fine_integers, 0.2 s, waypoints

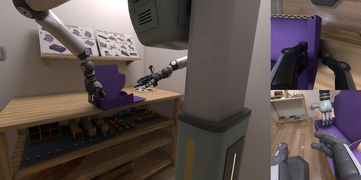R 406 -127 939, 9 94 -32, 100 -9 0, 58, tips 0 -80 143, 23 5 147, 0 -4 137, -23 74 147. L 498 128 825, 1 -24 -97, -8 97 -24, 5, tips 0 13 145, 23 -10 145, 0 -9 146, -23 -9 145. Base. Camera -278 398 1059, 80 -57 -18, -58 -82 1
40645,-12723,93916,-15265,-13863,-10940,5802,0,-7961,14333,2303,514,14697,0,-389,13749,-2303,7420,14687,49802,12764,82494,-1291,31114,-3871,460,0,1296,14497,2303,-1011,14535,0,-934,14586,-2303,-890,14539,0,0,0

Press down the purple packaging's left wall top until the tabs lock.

39447,-7319,93877,-15374,-13225,-11521,5799,0,-7908,14342,2303,451,14627,0,-364,13764,-2303,7341,14659,50801,12798,82421,-343,31201,-4063,0,0,503,14204,2303,-344,14219,0,-112,14260,-2303,-287,14237,2,-4,-5
